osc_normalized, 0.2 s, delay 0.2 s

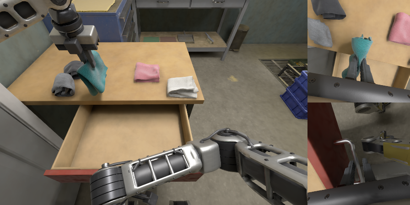R 188 91 717, 9 2 -100, -100 -2 -9, 21. L 529 219 963, 20 1 -98, 2 -100 0, 9. Base. Head 0 49. Camera 118 0 1228, 66 0 -75, 0 -100 0

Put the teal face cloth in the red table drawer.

[0.029, -0.073, 0.145, 0.045, -0.015, 0.069, 0.57, 0.000, 0.000, 0.000, 0.000, 0.000, 0.000, 0.90, 0.000, 0.000, 0.000, 0.000, 0.000]
